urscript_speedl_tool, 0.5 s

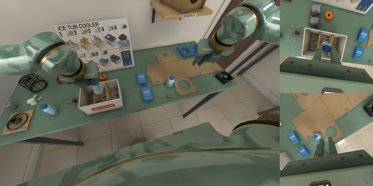R 274 303 352, 3 94 33, 99 1 -12, 15. L -212 332 259, -7 94 34, 98 -1 21, 25. Base. Camera 517, 0 85 52, 100 0 0

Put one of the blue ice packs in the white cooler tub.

speedl(in_tool([0.000, 0.000, 0.000, 0.00, 0.00, 0.00]), a=5) # right
rq_move(219) # right
speedl(in_tool([-0.047, 0.001, 0.132, -0.01, 0.00, 0.02]), a=5) # left
rq_move(211) # left
set_base([0.000, 0.000, 0.000])
